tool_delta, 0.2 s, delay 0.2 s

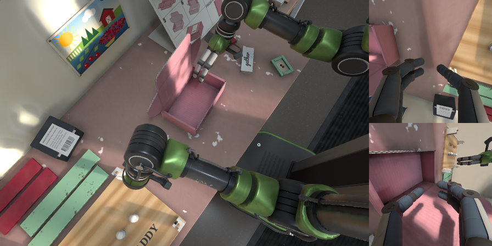R 30 680 390, -50 54 -68, -23 -84 -49, 28, tips 0 -23 146, 12 22 146, -12 22 146. L -131 688 98, -1 97 25, -53 21 -82, 24, tips 0 21 145, 12 -20 146, -12 -20 147. Base. Camera 826, -3 95 32, 100 3 0

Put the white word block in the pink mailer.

R518494438522507492572t500461500i500539500m500539500 L500500500t500501500i500500500m500500500 B500500500
